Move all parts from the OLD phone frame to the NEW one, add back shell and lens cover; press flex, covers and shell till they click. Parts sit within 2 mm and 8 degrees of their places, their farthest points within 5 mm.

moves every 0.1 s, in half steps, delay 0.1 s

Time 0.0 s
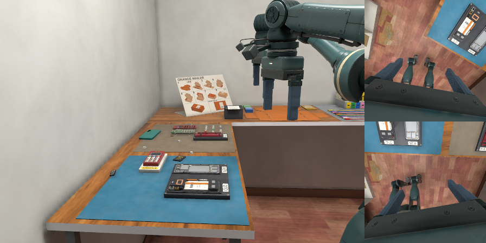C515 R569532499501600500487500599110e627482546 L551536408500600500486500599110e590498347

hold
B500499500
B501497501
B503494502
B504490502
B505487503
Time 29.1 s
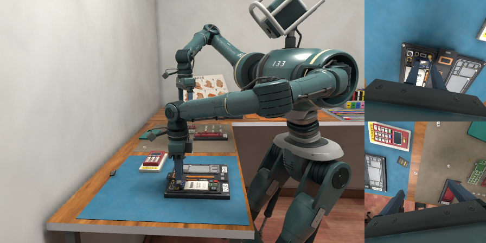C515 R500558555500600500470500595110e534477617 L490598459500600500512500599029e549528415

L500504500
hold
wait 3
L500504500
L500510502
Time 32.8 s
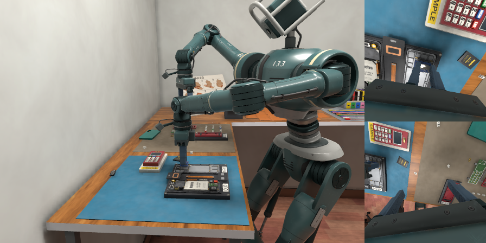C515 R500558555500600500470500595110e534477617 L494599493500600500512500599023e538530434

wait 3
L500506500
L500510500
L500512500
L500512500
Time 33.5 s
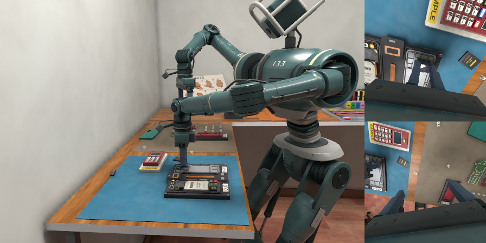C515 R500558555500600500470500595110e534477617 L494600493500600500512500599023e538531434

L500510500
L500506500
hold
hold
L500500500500500500505
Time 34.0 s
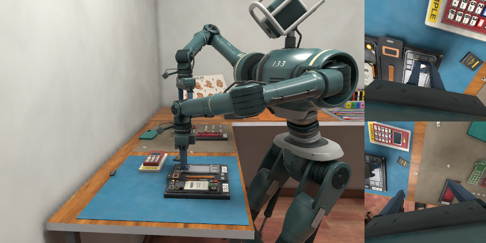C515 R500558555500600500470500595110e534477617 L494602493500600500512500599023e538532435

hold
hold
hold
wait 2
L500488500
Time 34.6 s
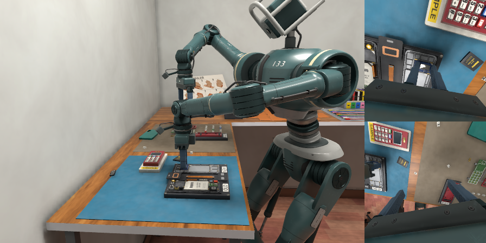C515 R500558555500600500470500595110e534477617 L494602493500600500512500599028e538532435

L500476498
L501474490
L505480476500500500482
L509484455
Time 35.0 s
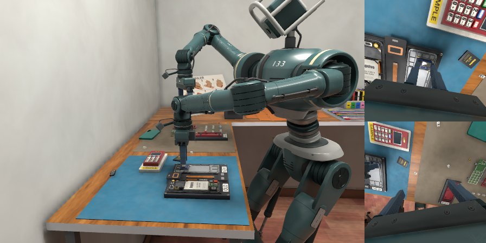C515 R500558555500600500470500595110e534477617 L494598492500600500512500599028e539530433

L512488435
L515492419
L518498410
L518502413
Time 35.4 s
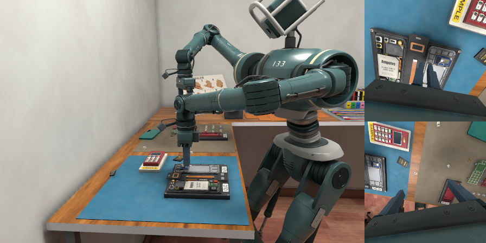C515 R500558555500600500470500595110e534477617 L497595476499600500512500599010e544528422

L514506427
L510512447
L506516466
L502514486
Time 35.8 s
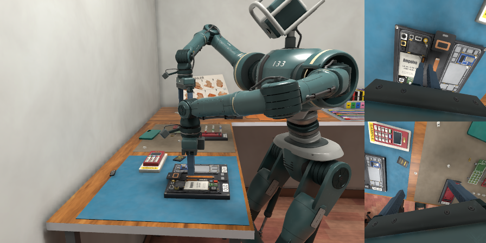C515 R500558555500600500470500595110e534477617 L500597463499600500512500599010e552528411

L500508496
hold
hold
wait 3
L500504500
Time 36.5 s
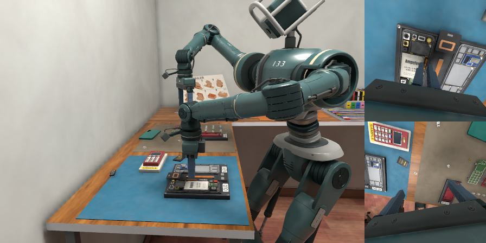C515 R500558555500600500470500595110e534477617 L500599461500600500512500599010e553529410

L500510500
L500512500
L498512500
L500508500
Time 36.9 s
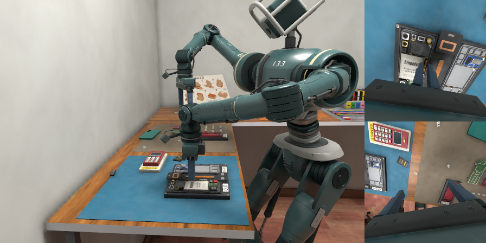C515 R500558555500600500470500595110e534477617 L500601461500600500512500599010e553530410

L500506500
hold
hold
L502500500500502500497
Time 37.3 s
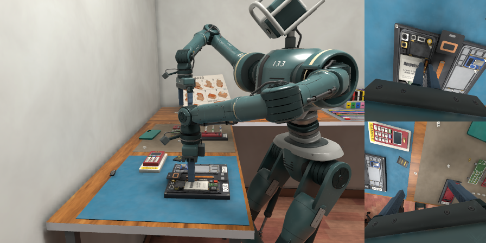C515 R500558555500600500470500595110e534477617 L500602461500600500512500599010e553530410

hold
L500500500
L500500500500500500497
hold
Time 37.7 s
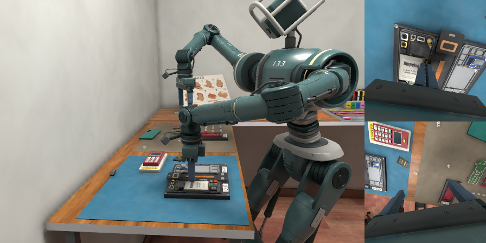C515 R500558555500600500470500595110e534477617 L500602461500600500513500599004e553530410

hold
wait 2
L500488500500500500508
L500476502
L501474512
